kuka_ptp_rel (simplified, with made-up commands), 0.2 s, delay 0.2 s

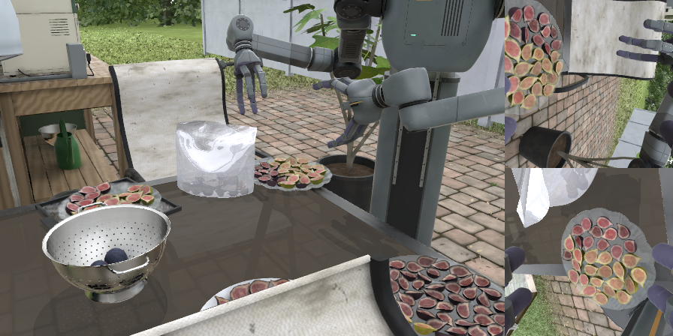R joints -50 -2 85 120 -93 106 -86, 128 -531 237, 48 30 -83, -71 -43 -56, 116, tips 22 -68 176, 22 68 176, -22 68 176, -22 -68 176. L joints 67 24 -100 100 -46 46 -86, 291 -258 254, -57 -70 -42, -27 -33 91, 145, tips 22 82 176, 22 -82 176, -22 -82 176, -22 82 176. Torso joints 670. Camera 1460 -146 547, -89 -26 -37, -28 96 0

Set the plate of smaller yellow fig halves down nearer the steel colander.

R: PTP_REL {A1 0.40, A2 1.69, A3 -3.89, A4 -4.63, A5 -1.08, A6 1.01, A7 -8.44}
R: GRIP(116.7)
L: PTP_REL {A1 -2.72, A2 0.39, A3 -1.33, A4 -0.16, A5 -1.33, A6 -3.28, A7 -1.18}
L: GRIP(144.6)
